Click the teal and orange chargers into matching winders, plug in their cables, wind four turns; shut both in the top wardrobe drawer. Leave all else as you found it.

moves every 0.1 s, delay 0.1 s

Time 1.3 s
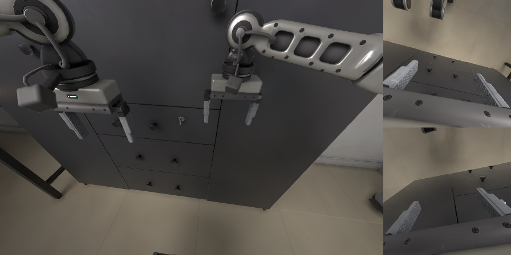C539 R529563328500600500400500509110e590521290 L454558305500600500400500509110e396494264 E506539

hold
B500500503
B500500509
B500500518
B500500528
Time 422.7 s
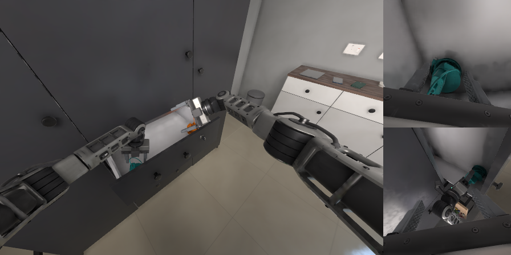C542 R486597362411546498540576449094e556556296 L436644341475597494594526523066e416583281 E506542

L495504501499500505500e501494507
L493504500500500503500e497495503
L491502499500500502500e495496501
L491500498e494495500
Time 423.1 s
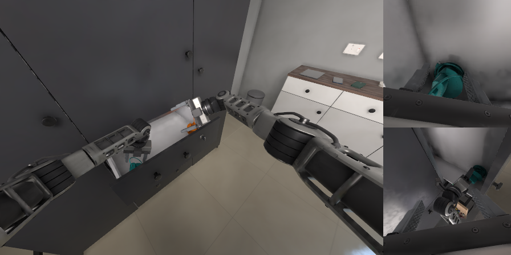C542 R486597362411546498540576449094e556556296 L433645342466594492591535522066e417580284 E506542

L491499498499500501500
L491499498499500502500
L491500497
L491500497500500502500
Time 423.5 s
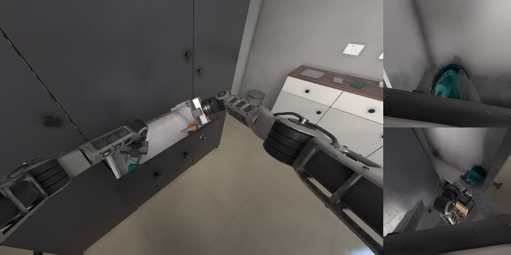C542 R486597362411546498540576449094e556556296 L430645341464593491590537522042e415579284 E506542

L491500497
L491500496500500502500
L491500496
L493500497499500501500
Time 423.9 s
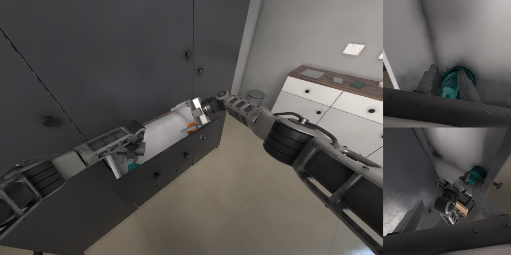C542 R486597362411546498540576449094e556556296 L426645340461592491589540522042e413579283 E506542

L496500498499500501500
hold
hold
hold
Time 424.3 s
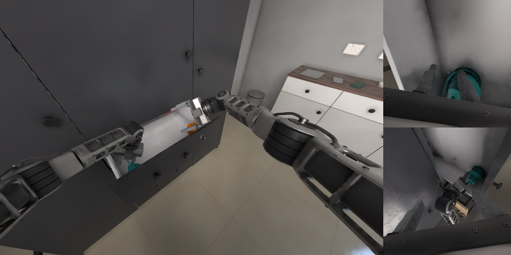C542 R486597362411546498540576449094e556556296 L424645339460591490589541522042e412579282 E506542

hold
hold
hold
L499500499
L499500498
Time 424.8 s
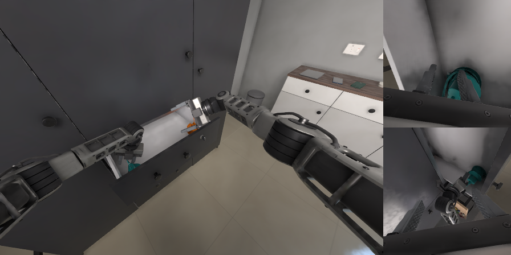C542 R486597362411546498540576449094e556556296 L424645339460591490589541522042e412579282 E506542

L499500498
L499500498
L499500497
L500500497
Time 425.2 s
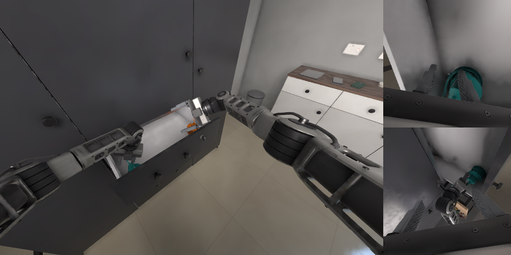C542 R486597362411546498540576449094e556556296 L423645338460591490589541522042e411579282 E506542

L501500497
hold
L500500498
L500500499
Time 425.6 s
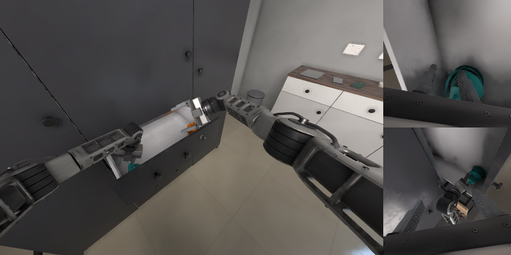C542 R486597362411546498540576449094e556556296 L423645337460591490589541522042e410579281 E506542

hold
hold
L499500500
L498501501
L497502501
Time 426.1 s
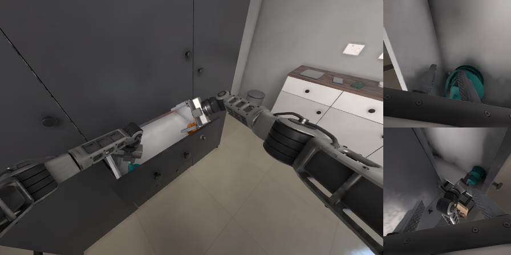C542 R486597362411546498540576449094e556556296 L423645337460591490589541522042e410579281 E506542

L497502501
L497502500
L498502500
L498503500
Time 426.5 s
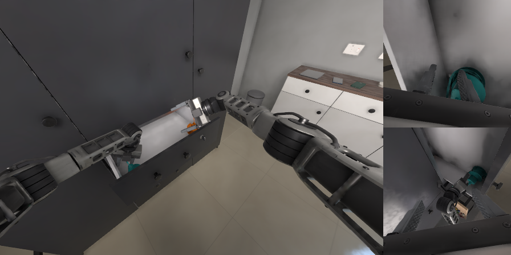C542 R486597362411546498540576449094e556556296 L422646337460591490589541522042e410579281 E506542

hold
L499502499
hold
hold
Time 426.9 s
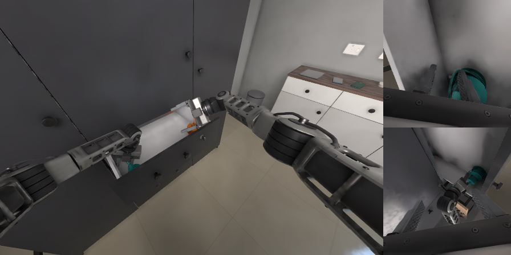C542 R486597362411546498540576449094e556556296 L421647337460591490589541522042e410579281 E506542

hold
L500499500
L501498499
L502498499
L502498499
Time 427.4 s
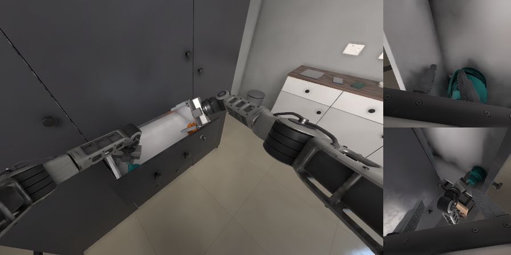C542 R486597362411546498540576449094e556556296 L422646336460591490589541522042e410579280 E506542

L502497499
L502496500
L504496501501498498500
L506496502501495497500
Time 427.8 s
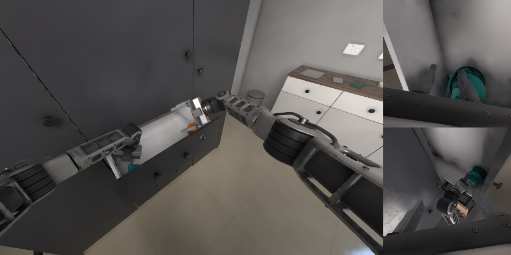C542 R486597362411546498540576449094e556556296 L423645336460591490589541522042e410579280 E506542

L508496503502491495500
L511495504502489493500
L513495504503490490500
L513496503505493488516
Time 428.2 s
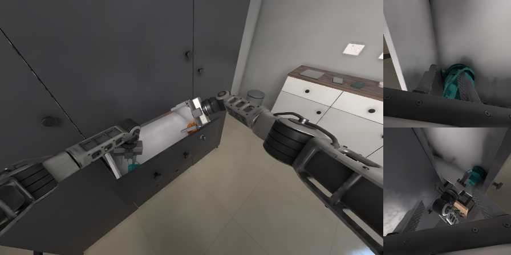C542 R486597362411546498540576449094e556556296 L426643337468594488588534533042e410579281 E506542

L512498500506496486500
L511499496506498486500
L510502490506500487500
L508504485505500489488
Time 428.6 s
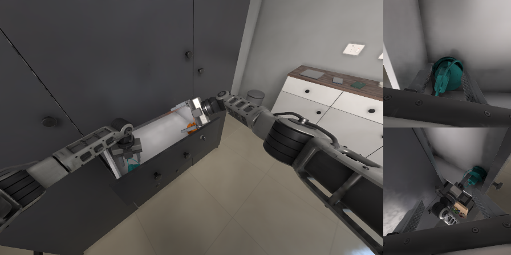C542 R486597362411546498540576449094e556556296 L432642337490599496590511542058e406579276 E506542

L503504485503500492500
L498503489
L497501494
hold
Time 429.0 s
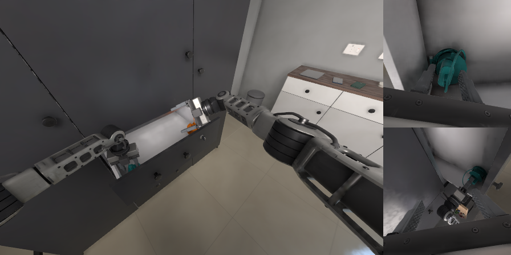C542 R486597362411546498540576449094e556556296 L433644331500600500591500542046e399579269 E506542

hold
hold
L501500499500502499500
L501500499500504499460
L500500499500503500460
